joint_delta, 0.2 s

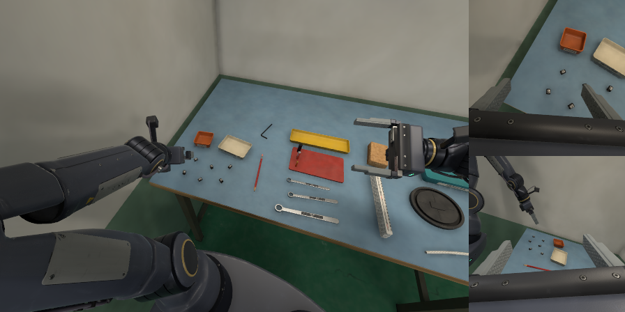R joints 19 32 16 86 54 90 42, 467 -94 280, -18 98 -7, 91 20 38, 110. L joints 34 -19 5 140 129 -13 38, 330 391 136, 58 30 -76, 46 -89 0, 110. Torso joints 428. Camera 41 33 637, 57 27 -77, 43 -90 0

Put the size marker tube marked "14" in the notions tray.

L391520444488588403413500
